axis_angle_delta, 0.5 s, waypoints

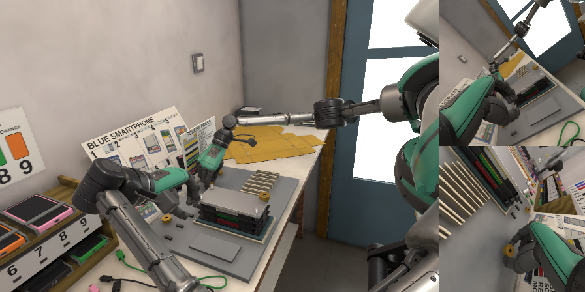R 641 -92 29, 28 0 -96, 0 100 0, 13, tips 15 27 124, 16 66 125, 6 44 70, -10 40 63, -21 39 57. L 505 200 166, 0 -35 -94, 1 94 -35, 17, tips 15 -31 125, 23 -63 125, 6 -63 125, -10 -41 66, -21 -39 59. Base. Camera 198 558 494, 47 -79 -38, -87 -48 -9

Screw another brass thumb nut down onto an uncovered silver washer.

right position: -0.2 0.2 7.9; rotation: 0.47 -0.87 -0.12 0.1; gripper: 0.0; thumb: 0.1 1.3 -0.3; index: 0.1 -1.1 -0.3; middle: 0.0 0.0 -0.6; ring: 0.0 0.1 -0.5; little: 0.0 0.1 -0.4
left position: 0.0 0.0 0.0; gripper: 1.7; thumb: 0.0 0.0 0.0; index: 0.0 0.0 0.0; middle: 0.0 0.1 0.0; ring: 0.0 0.1 -0.1; little: 0.0 0.0 0.0
base: 0.0 0.0 0.0
